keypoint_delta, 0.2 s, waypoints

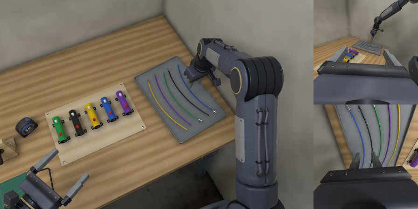R 149 892 600, -12 99 7, -85 -6 -52, 34. L -245 733 218, 59 7 81, 81 -2 -59, 110. Camera 989, 0 87 49, 100 0 0

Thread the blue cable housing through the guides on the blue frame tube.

R488520515514499481532504490 L500500500501500500501500500
